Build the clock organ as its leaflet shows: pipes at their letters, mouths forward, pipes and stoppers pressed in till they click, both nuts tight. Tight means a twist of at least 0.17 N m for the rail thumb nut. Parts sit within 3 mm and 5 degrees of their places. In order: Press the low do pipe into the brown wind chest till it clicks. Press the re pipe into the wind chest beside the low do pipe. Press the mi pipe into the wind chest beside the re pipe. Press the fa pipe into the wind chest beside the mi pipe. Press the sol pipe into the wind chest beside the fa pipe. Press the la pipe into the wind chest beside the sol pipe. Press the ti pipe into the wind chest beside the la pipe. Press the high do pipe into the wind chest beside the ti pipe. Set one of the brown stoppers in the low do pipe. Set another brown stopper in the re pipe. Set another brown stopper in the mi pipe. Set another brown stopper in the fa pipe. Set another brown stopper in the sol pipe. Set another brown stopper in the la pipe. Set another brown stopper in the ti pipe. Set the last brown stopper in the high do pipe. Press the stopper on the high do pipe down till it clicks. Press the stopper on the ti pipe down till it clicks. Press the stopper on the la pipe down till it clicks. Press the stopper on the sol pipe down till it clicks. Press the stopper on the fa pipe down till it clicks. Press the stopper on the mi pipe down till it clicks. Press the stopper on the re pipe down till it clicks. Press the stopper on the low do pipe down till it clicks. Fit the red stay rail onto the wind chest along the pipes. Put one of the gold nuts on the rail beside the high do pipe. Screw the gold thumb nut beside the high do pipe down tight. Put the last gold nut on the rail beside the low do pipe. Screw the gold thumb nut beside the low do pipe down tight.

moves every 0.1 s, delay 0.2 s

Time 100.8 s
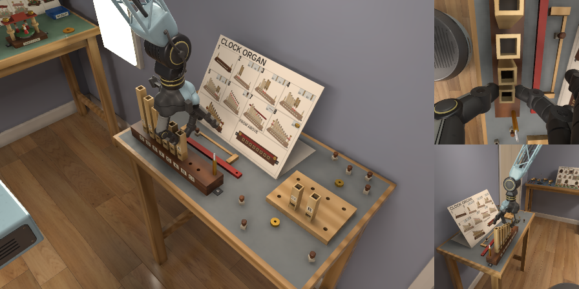C543 R477662436503600504575495566020t500477675i530595677m500520677r470603673e430495389

R520466488t500490501i500517491m500510501r500513491
R534478481t500491501i500517490
R544492475t500494501i500514491r500509493
R548501472500499500500i500511492r500510492
R549502471i500511491r500509492
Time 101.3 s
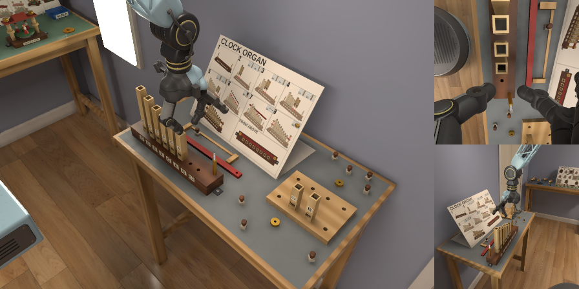C543 R487648430503600504575495566036t500470675i530611668m500529677r470614666e430491379

R548501471500498500500r500507494
R548500471
R548501471499499499500t500499500i500505496r500505496
R548501472
R547502472500499499500r500503497
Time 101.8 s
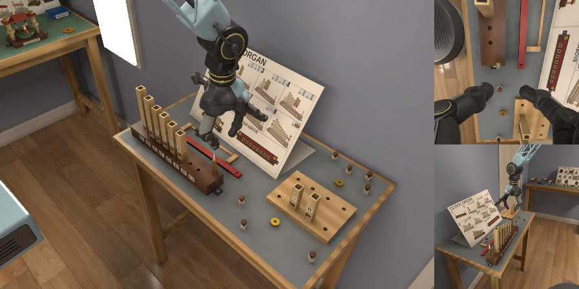C543 R512648416503600504574495567039t500468676i530620661m500530677r470621660e443496372

R548503472500498499500
R548506471
R547509473500499499500
R546513473
R546516473
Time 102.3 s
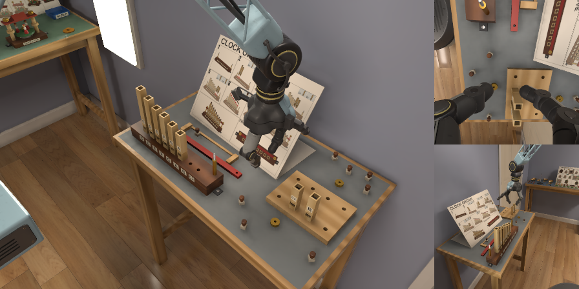C543 R537650401503600504572495569039t500467676i530625657m500530677r470625657e457504366

R543518475
R538519477
R530517482
R522513487
R511507494
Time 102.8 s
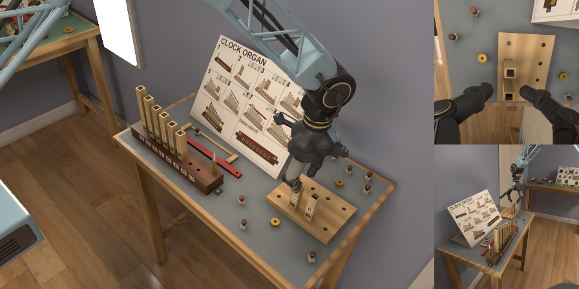C543 R559659388503600504572495569039t500467676i530625657m500530677r470625657e472517361

hold
hold
hold
hold
R500510500t500503500m500498500
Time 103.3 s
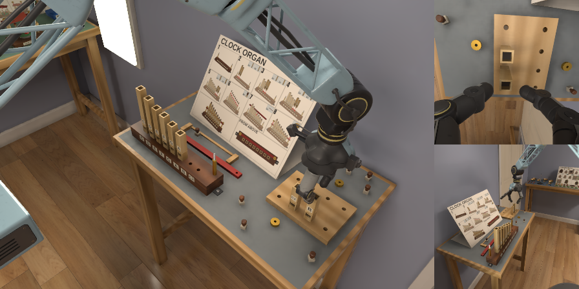C543 R563661385504600504572494569039t500467676i530625657m500530677r470625657e474519360

R500519500500500499500t500506500m500494500
R500523500t500510500m500491500
R500517500t500511500m500489500
R499509500t500511500m500490500
R500503500t500508497i500498502m500488496r500497502
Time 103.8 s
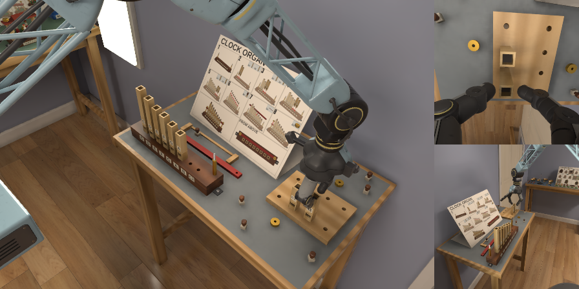C543 R563668385505600504572494569027t500474676i530625657m500524678r470625657e477523361

Rt500518492i500495505m500471486r500493506
Rt500529484i500493506m500455472r500493506
Rt500532482i500492507m500452469r500492506
R500498500t500533483i500492506r500492506
R500488500t500532484i500492506r500492506
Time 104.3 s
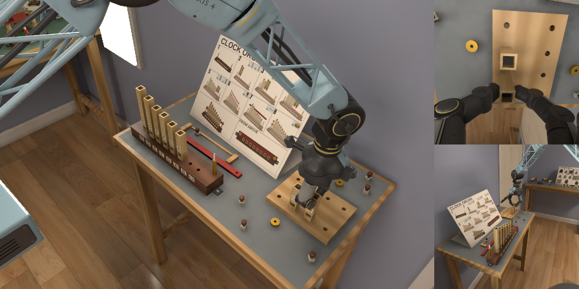C543 R563670385505600504572494569015t500480674i530620662m500518677r470618662e477524361

R498478499t500531484i500492506m500451469r500492505
R488470492i500492505r500492505
R475470487r500492505
R460474491i500497502r500492505
R449481502i500496502r500492504
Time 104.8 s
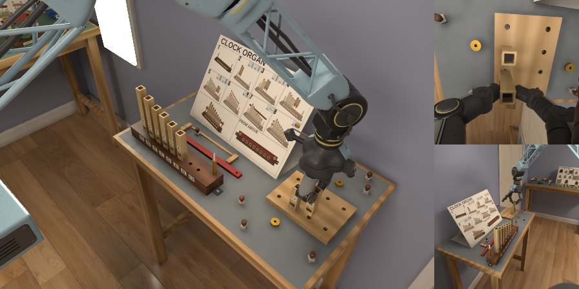C543 R560661383505600504572494569015t500481674i530607671m500519677r470606670e470515359

R445486512
R445488518
R446489520i500497502r500497501
R446490521501500501500i500496502r500497501
R446490522
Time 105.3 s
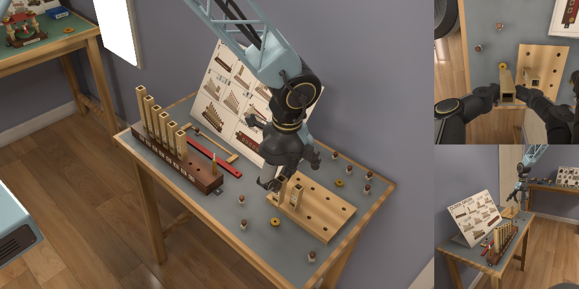C543 R534652387506600504572493569015t500481674i530602673m500519677r470597675e452499360

R447491524i500499500
R449495528500499500500i500499500
R451500532i500498501
R456506536
R462511541i500497501
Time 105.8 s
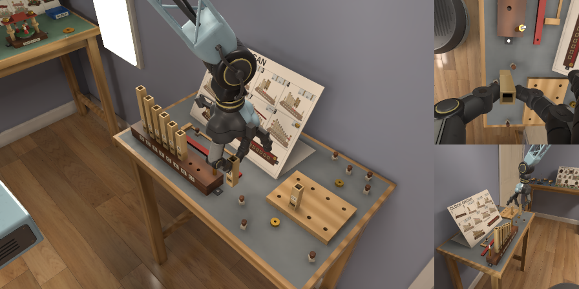C543 R507648400506600505571492570015t500481674i530598675m500519677r470595676e436490365

R468517544
R473519543
R479518537
R484514529
R491508516
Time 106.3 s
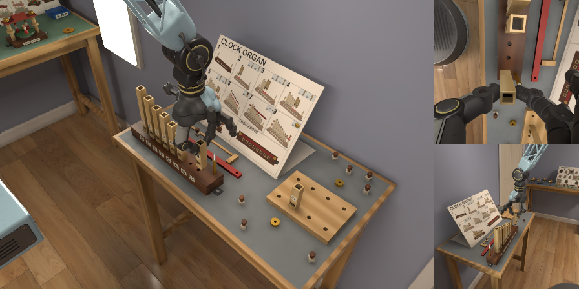C543 R489656421506600505571492570015t500481674i530595676m500519677r470595676e433493379

hold
hold
hold
R497501504500499500500
R493503508
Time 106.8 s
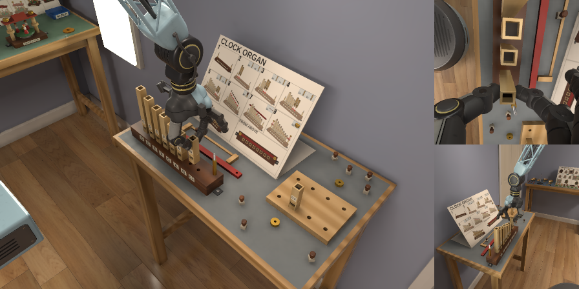C543 R486659427506600505571492570015t500481674i530595676m500519677r470595676e433494382

R491503508
R493502506500499500500
R496502504
R498503502
R499503501
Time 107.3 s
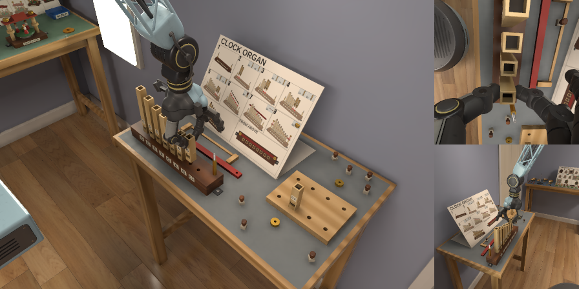C543 R483660430506600505570492571015t500481674i530595676m500519677r470595676e432494385

R500504500
R500505499
R500507499
R500508500
R500509500
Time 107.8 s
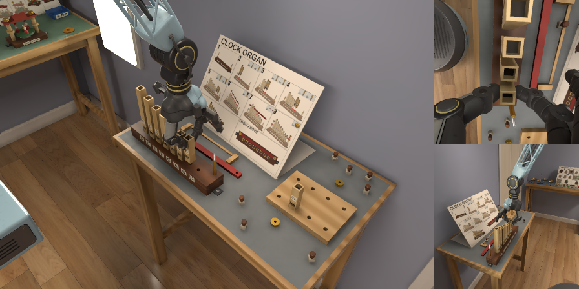C543 R482662430506600505570492571015t500481674i530595676m500519677r470595676e433496386

R500510500
R500510500
R500511500
R500513500
R500513500
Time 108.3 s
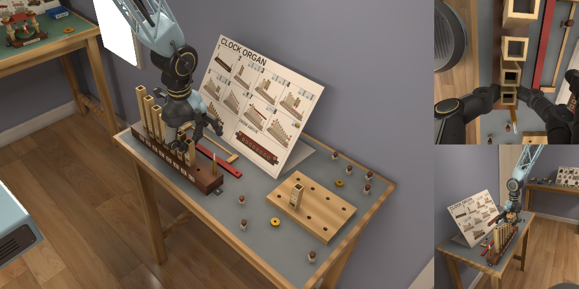C543 R482665430506600505570492571014t500482673i530595676m500520677r470595676e435497388

R500506500
R500497499
R501492499
R501489499
R500490500
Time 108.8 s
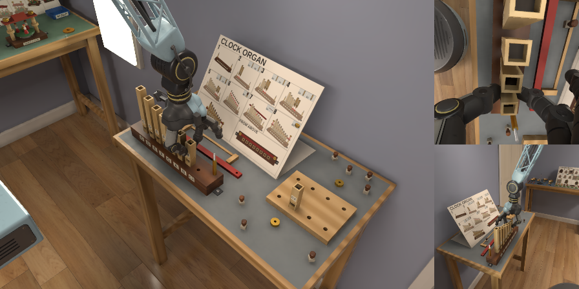C543 R482667430506600505570492571015t500481674i530595676m500519677r470595676e436498388

R500494500
R500498500
hold
Rt500531484m500451470
hold
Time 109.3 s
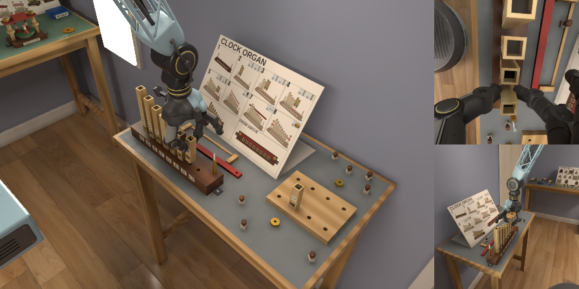C543 R482664430506600505570492571015t500481674i530595676m500519677r470595676e434497387

R500498500
R500497500
hold
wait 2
R503498497
R506496494
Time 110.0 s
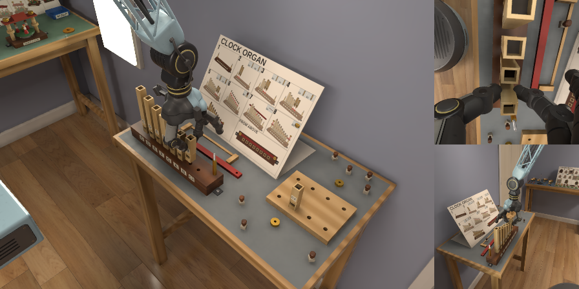C543 R482663430506600505570492571015t500482674i530595676m500519677r470595676e434496386

R508496491
R508498491
R506500494
hold
hold
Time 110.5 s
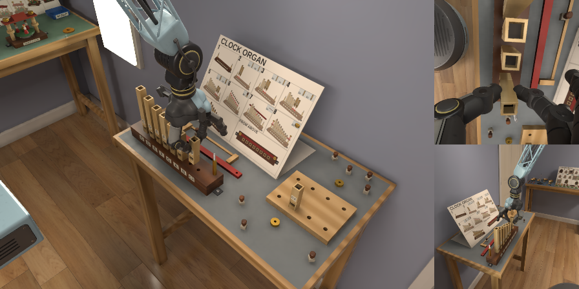C543 R486662427506600505570492571015t500482674i530595676m500519677r470595676e435496384

hold
R494501505497500496500e489499512
R489502510496500493500e479499523
R486502513496500494500e479500522
R489502510498500497500
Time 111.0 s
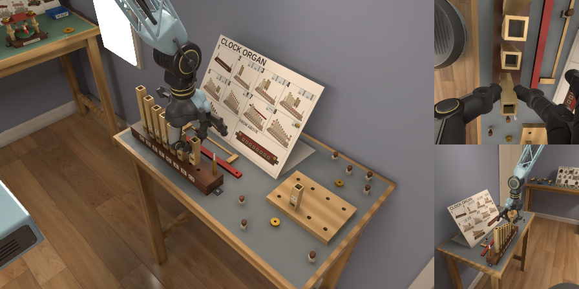C543 R484663428510599503570491571015t500482674i530595676m500519677r470595676e432495388

R495503505
R497503503
R498503501
R500503500
R500505499
